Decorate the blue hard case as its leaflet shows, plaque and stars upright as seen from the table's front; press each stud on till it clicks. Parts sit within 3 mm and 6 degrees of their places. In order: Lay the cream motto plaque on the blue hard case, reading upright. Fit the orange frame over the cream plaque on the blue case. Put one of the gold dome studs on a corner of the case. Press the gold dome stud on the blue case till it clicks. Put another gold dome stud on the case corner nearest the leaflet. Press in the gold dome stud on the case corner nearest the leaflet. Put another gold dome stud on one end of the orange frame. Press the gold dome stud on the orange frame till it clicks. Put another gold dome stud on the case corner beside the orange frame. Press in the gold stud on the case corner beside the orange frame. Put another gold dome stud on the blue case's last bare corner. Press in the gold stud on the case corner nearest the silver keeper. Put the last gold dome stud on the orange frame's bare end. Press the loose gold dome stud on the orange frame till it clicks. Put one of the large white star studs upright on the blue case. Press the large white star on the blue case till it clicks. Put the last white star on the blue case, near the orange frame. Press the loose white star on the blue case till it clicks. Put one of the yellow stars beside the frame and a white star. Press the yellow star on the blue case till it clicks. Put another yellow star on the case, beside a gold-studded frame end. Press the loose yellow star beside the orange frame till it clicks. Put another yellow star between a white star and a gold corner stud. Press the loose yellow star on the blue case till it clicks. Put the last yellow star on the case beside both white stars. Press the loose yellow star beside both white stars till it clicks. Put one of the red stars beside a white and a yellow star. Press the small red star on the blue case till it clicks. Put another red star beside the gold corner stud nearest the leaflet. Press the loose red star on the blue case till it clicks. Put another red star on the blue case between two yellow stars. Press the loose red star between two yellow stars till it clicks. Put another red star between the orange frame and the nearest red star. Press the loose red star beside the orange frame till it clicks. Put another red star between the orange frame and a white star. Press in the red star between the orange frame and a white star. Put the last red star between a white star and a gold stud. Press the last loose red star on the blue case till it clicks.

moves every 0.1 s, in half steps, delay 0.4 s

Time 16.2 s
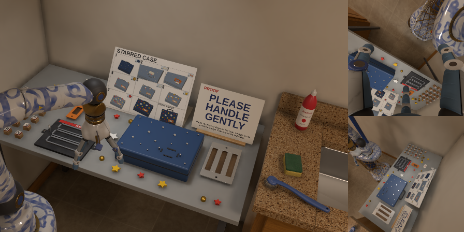C539 R457725473500600500404500527142t500418647i571541647m429541647e397651420

hold
R500494500
R500482500e500482500
R500466500e500464500
R500454500e500456500
R500448500e500458500
R500452500e500458500
R500460500e500460500
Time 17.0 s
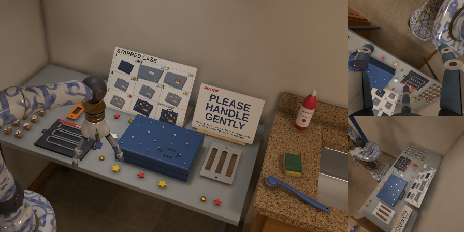C539 R457721473500600500404500527142t500418647i571541647m429541647e397650420

R500462500e500460500
R500468500e501460502
R500482500e501468502
hold
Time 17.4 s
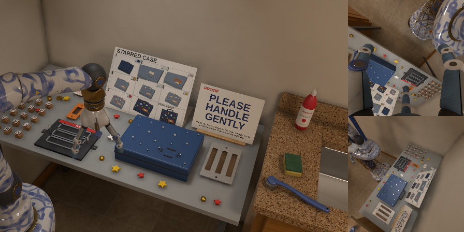C539 R457711473500600500404500527142t500418647i571541647m429541647e397640420

hold
hold
hold
hold
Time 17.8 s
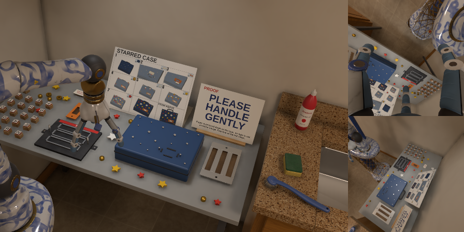C539 R457705473500600500404500527142t500418647i571541647m429541647e397632420

B502501500
B508504500
B515508500
B522511500
B528514500
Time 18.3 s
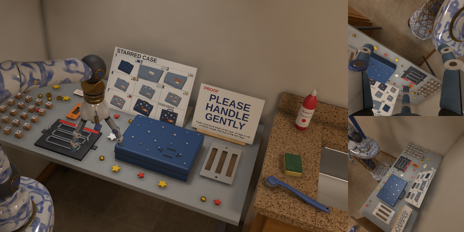C539 R457705473500600500404500527142t500418647i571541647m429541647e397632420

B534518500
B538520501
B542521501
B545523500
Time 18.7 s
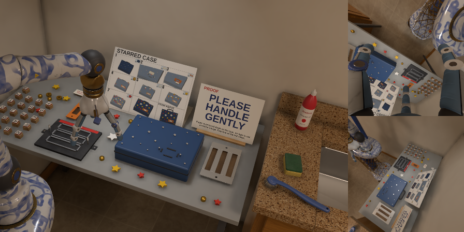C539 R456705481500600501404500527142t500418647i571541647m429541647e396632427

B546524500
B545523500
B544522500
B542521501
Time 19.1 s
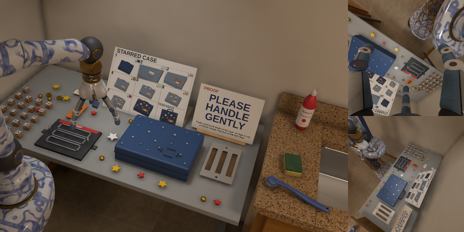C539 R452705500500600500404500527142t500418647i571541647m429541647e392632445

B538520501
B533517500
B526514500
B520510500
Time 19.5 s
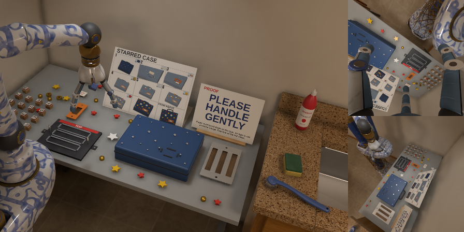C539 R447705522500600500404500527142t500418647i571541647m429541647e387632467

B513506500
B506503500
hold
hold
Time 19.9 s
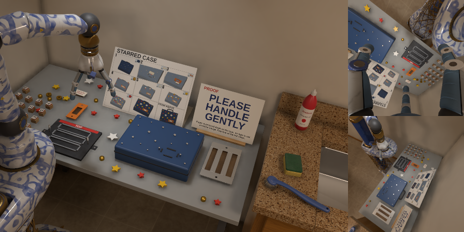C539 R443705537500600500404500526142t500418647i571541647m429541647e383632483

hold
hold
hold
R498484504t500502500i498499500m502499500
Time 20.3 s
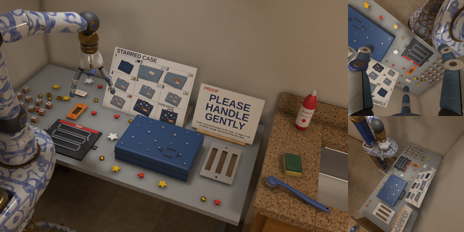C539 R443705540500600500404500526142t500418647i571541647m429541647e383632487

R496474515500502500500t500508500i493496500m507496500
R488490537500508500500t500512500i490494500m510494500
R480518560500516500500t500511500i491495500m509495500
R474540585500526500500t500508500i491495500m509495500
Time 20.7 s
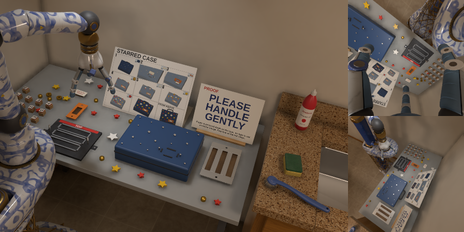C539 R443705540500600500404500526142t500418647i571541647m429541647e382632487

R469558599500534500500t500506500i491495500m509495500
R467568605501538502500t500505500i491495500m509495500
R466572604503542500500t500505500i491495500m509495500
R466574604502546499500t500507500i491495500m509495500
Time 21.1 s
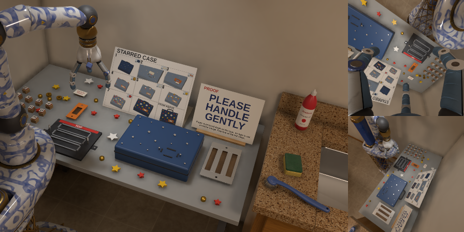C539 R440705550500600500406500535123t500431647i560535647m440535647e383631491

R467576603503548500500t500508500i491494500m509494500
R467576603503550500500t500508500i491494500m509494500
R468576600503552500500t500508500i491495500m509495500
R466578601503552500500t500508500i496498500m504498500
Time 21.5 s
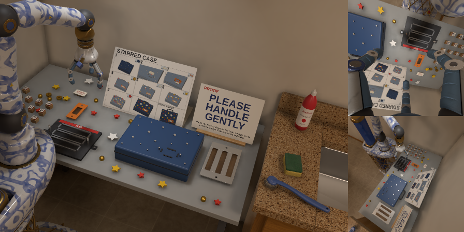C539 R433720573500600499421500562102t500438647i549529647m451529647e386631510

R468578600502552499500t500508500i496498500m504498500
R469580601502552499500t500509500
R468580600504552499500t500505499i490494498m510494498
R469580599504550499500t500501500i499499500m501499500e479574589
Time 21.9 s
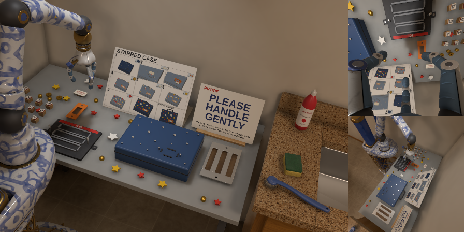C539 R426737595500600499450501587079t500448647i539522647m461522647e387637532

R468582597503548500500t500502500
R470584596502546499500
R471584595502542499500t500502500
R472584589504538499500
